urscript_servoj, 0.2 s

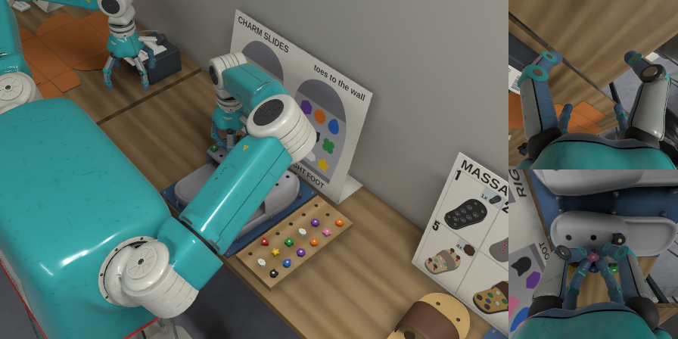R joints 115 19 -95 80 -64 73 120, 429 51 93, 0 0 -100, -74 67 0, 14, tips 0 -14 122, 14 0 123, 0 14 123, -13 0 123. L joints 104 96 -87 128 -69 86 -36, 346 350 157, -1 0 -100, 6 -100 0, 109, tips 0 61 123, 61 0 123, 0 -61 123, -61 0 123. Torso joints 358. Base. Camera -151 -773 1075, 42 54 -73, 78 -62 -1
servoj([2.0080, 0.3236, -1.6656, 1.3897, -1.1170, 1.2681, 2.0874]) # right
rq_move(227) # right
set_thumb([0.000, -0.014, 0.122]) # right
set_index([0.014, 0.000, 0.123]) # right
set_middle([0.000, 0.014, 0.123]) # right
set_ring([-0.013, 0.000, 0.123]) # right
servoj([1.8079, 1.6836, -1.5144, 2.2347, -1.2088, 1.5034, -0.6222]) # left
rq_move(35) # left
set_thumb([0.000, 0.061, 0.123]) # left
set_index([0.061, 0.000, 0.123]) # left
set_middle([0.000, -0.061, 0.123]) # left
set_ring([-0.061, 0.000, 0.123]) # left
set_torso([0.358])
set_base([0.000, 0.000, 0.0000])

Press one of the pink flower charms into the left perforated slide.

servoj([1.9992, 0.3192, -1.6728, 1.3947, -1.1261, 1.2555, 2.0931]) # right
rq_move(254) # right
set_thumb([0.000, -0.003, 0.116]) # right
set_index([-0.002, -0.001, 0.114]) # right
set_middle([0.000, -0.002, 0.114]) # right
set_ring([0.004, -0.001, 0.113]) # right
servoj([1.8075, 1.6830, -1.5146, 2.2336, -1.2091, 1.5034, -0.6229]) # left
rq_move(36) # left
set_base([0.000, 0.000, -0.0003])
